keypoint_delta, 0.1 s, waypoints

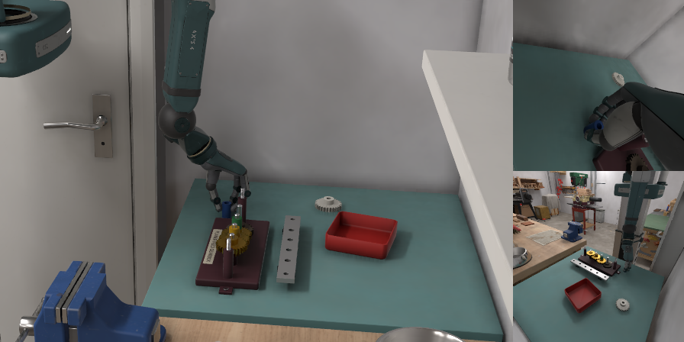R -42 748 1676, 0 100 0, 93 0 37, 12, tips 15 31 124, 22 57 125, 4 59 125. Camera 775, 1 37 93, 100 -3 0

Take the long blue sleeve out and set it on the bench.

R500500500481499492521499508t500490500i500513500m500512500
